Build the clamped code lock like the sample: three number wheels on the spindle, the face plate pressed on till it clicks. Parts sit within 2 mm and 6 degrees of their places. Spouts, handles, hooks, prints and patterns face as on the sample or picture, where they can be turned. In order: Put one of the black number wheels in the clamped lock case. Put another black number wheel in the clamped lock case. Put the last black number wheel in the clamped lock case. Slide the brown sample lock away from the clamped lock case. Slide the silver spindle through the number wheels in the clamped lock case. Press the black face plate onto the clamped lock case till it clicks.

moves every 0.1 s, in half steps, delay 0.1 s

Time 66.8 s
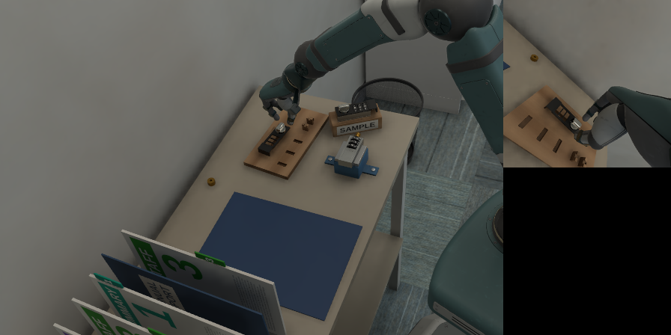C547 R479736498509599507418503557011t515529624i515565626m506543574e551629432

R496506501500500500500
hold
R500500500
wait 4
R494510505
R489522508
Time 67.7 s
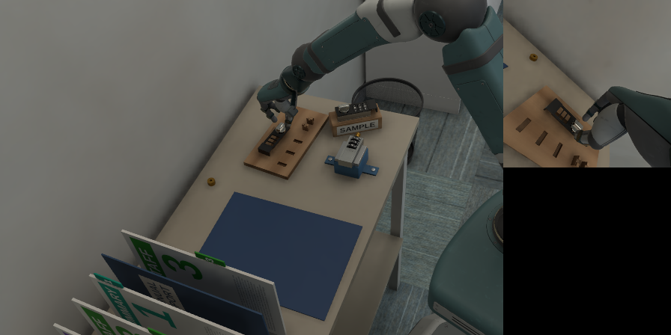C547 R478737498509599507418503557011t515529624i515565626m506543574e550629432

R490526507
R495524504t500504500i500494500
R498516501
Rt500504500i500494500
R500502500t501504500i501494500
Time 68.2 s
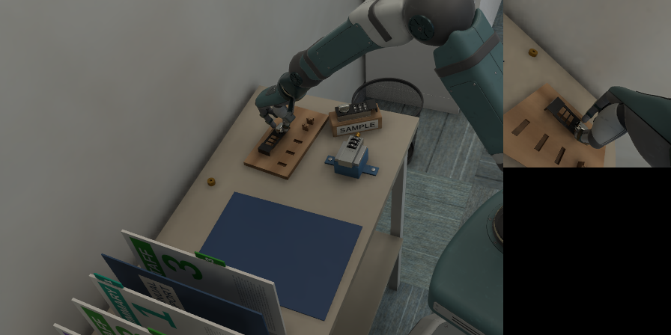C547 R476742499509599507418503557006t515531624i515561626m506543574e547633435

Rt500504500i501494500
Rt500499500i501493499
Rt500502499i500495498
R500500500t501508498i501492497m500500498
R502490499t502515496i502489496m500500497
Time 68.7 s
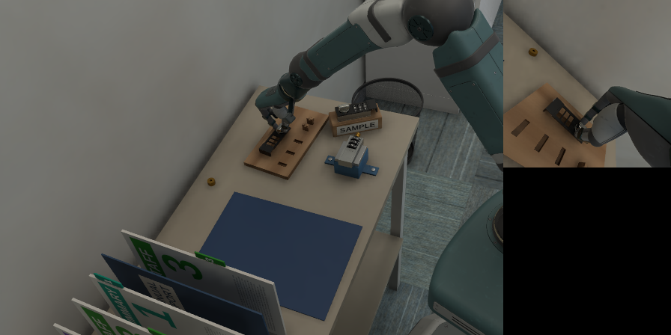C547 R476743499509599507418503557003t515531625i516555626m506543574e547633435

R503478498t502515495i502488495m500500497
R506474495494508502500i502487495m500500497
R512478493487516502500t501513496m500500497
R517480493481524501500m500500497
R519482491478528501500m500500497
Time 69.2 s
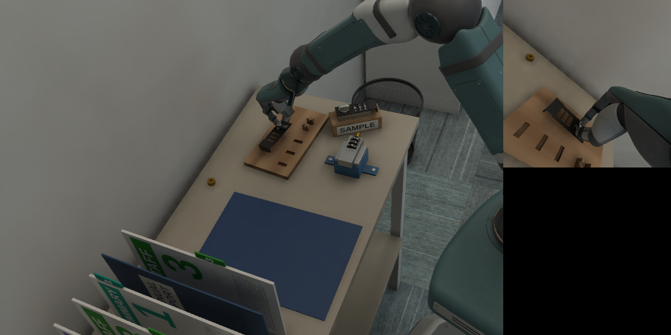C547 R478738498508600502421505562000t515534624i516556626m506544570e549630434

R519482491477532502500
R519484491478532501500m500500497
R520486490480532503500
R519486489478532501500t502513496m500500497
R519486489480532500500
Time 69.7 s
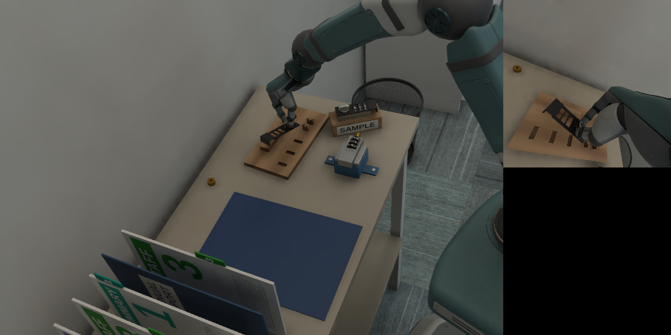C547 R483733494503598479444519581001t515534624i516556626m507544565e553628432

R520490490480534500500
R523492488480534500500m500501499
R523492488482534499500
R522492489482534499500
R521494487483534497500
